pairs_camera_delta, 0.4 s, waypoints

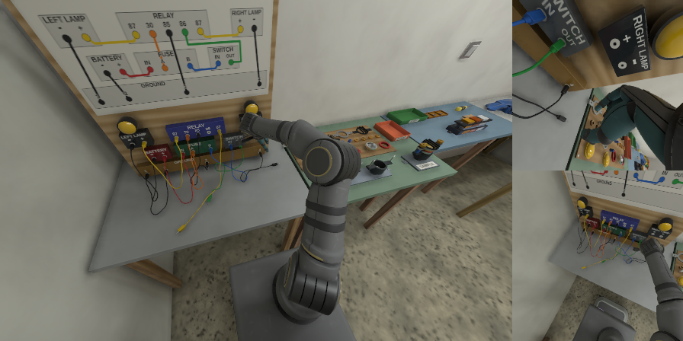R 48 -110 776, 39 63 67, 5 -74 67, 25, tips 13 13 104, 13 66 105, 5 37 62. Base. Head -15 48. Camera 669, 0 -67 -74

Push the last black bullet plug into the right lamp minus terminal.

position x=+41 y=+52 z=+86 rotation rx=+2.7 ry=+0.5 rz=-29.0 grip=+1 thumb thumb_x=+0 thumb_y=+0 thumb_z=+0 index index_x=+0 index_y=+0 index_z=+0 middle middle_x=+0 middle_y=+0 middle_z=+0 | head pan=+0.1 tilt=+0.0
